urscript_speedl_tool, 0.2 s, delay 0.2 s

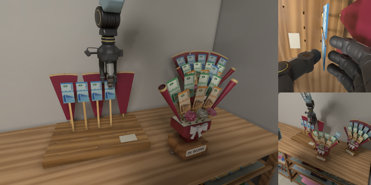R -139 195 713, -3 99 10, -29 -10 95, 12, tips 0 -19 175, 30 17 177, 0 16 178, -30 17 178. Base. Camera 490, 1 33 94, 100 -3 0

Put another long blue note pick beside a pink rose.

speedl(in_tool([0.003, 0.002, -0.003, 0.00, 0.00, 0.00]), a=5)
rq_move(255)
set_thumb([0.000, 0.010, 0.000])
set_index([0.000, -0.008, 0.000])
set_middle([0.000, -0.014, 0.000])
set_ring([0.000, -0.008, 0.000])
set_base([0.000, 0.000, 0.00])
